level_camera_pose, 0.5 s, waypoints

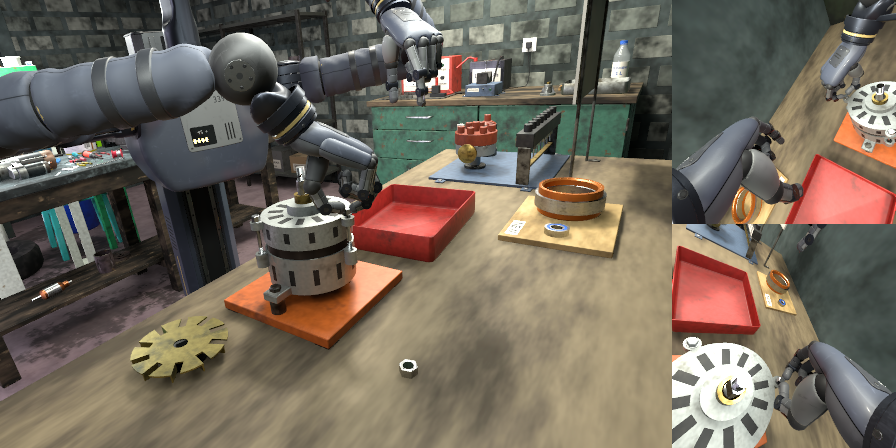R -2 200 522, 1 100 -1, 96 0 27, 0, tips 18 38 105, 18 58 108, 7 45 63, -10 42 57, -22 41 51. L 108 72 709, 0 100 0, -40 0 92, 45, tips 15 -6 125, 15 -87 125, 6 -44 74, -10 -40 66, -21 -39 60. Camera 345, -3 37 93, 100 9 0
R499550380501600499596500527000t500500500i500500500m500500500r500500500l500500500 L527518427500600500460500592045t500500500i500500500m500500500r500500500l500500500

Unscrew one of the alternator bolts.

R500550382500600500544500590000t500508495i502489492r500501499l500501500 Lr500499500l501500500
